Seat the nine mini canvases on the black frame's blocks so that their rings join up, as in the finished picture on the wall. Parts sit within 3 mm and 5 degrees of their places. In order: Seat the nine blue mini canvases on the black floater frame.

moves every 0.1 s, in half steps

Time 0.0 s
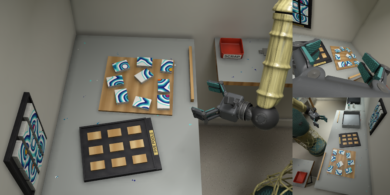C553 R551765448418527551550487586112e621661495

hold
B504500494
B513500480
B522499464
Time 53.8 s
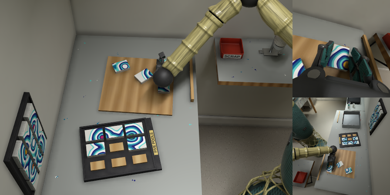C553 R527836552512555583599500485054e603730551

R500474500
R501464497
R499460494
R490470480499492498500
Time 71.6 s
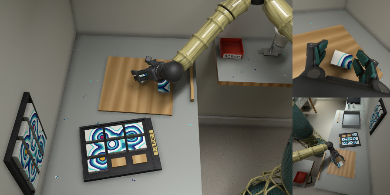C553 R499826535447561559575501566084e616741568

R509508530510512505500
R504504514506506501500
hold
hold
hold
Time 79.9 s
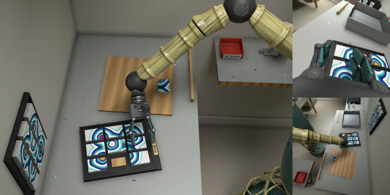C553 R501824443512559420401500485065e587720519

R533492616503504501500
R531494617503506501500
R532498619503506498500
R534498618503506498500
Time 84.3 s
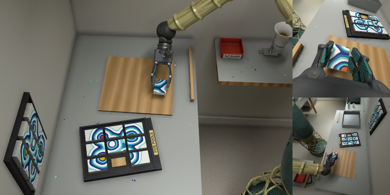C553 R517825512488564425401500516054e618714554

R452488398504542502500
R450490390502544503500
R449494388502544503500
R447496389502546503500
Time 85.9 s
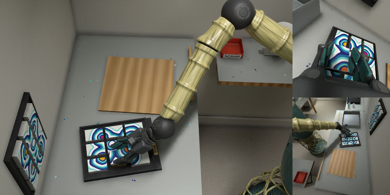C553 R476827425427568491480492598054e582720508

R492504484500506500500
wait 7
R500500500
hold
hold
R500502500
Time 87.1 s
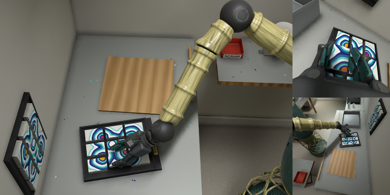C553 R476827423427568492482492598054e581721505

R500508500
R502510499
R502510499
R502510499
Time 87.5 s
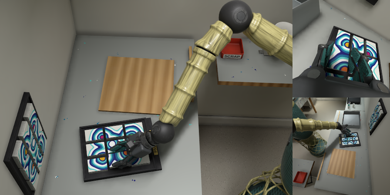C553 R476830423427568492482492598054e580722505

R500510500
R500510500e497502495
R500508500
R501504502
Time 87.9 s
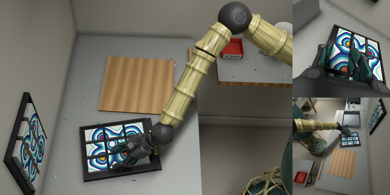C553 R476832423427568492482492598054e579723505

R502504503498500501500
R502506503495500503500
R502508503489500505500
R502510503487500506500
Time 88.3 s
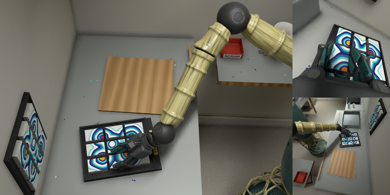C553 R476833424426566489482496598054e579727509

R501508502490500504500
R500506500
hold
R500502500
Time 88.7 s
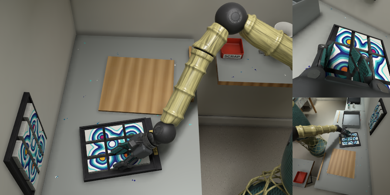C553 R476834424425564486482500598054e579731513

hold
hold
R502500499501500502510
R501498497501500502504
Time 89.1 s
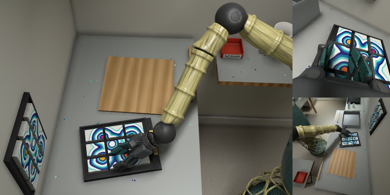C553 R476834424424564486482500598056e579731513

R501490497
R500476500
R500464500
R500458500500500500540
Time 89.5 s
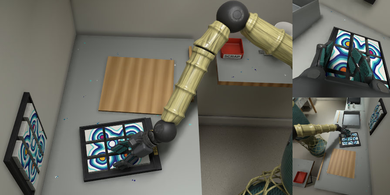C553 R476830424424564486482500598058e580728513

R503456501500500500540
R508452502500500500536
R518436503e531442497
R528424504e539430499
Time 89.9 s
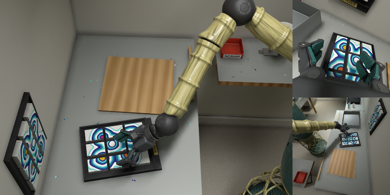C553 R478819425424564486482500598100e585718513

R548420508e548430512
R562428513e554436525
R569450516
R563472514
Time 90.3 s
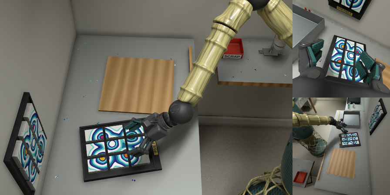C553 R491803427424564486482500598100e596705517

R548488508
R529496505
R514500503
hold
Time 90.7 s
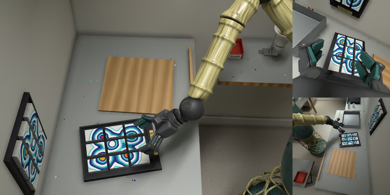C553 R498802429424564486482500598100e600702521

R500502500
hold
hold
hold
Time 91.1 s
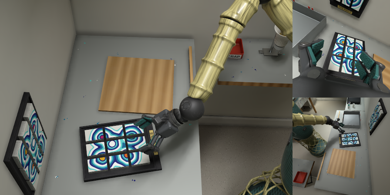C553 R498802429424564486482500598100e600702521

hold
hold
hold
hold
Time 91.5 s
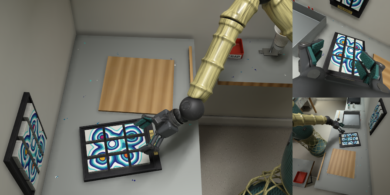C553 R498802429424564486482500598100e600702521

hold
hold
hold
hold
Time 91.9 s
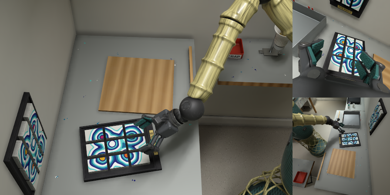C553 R498802429424564486482500598100e600702521

done
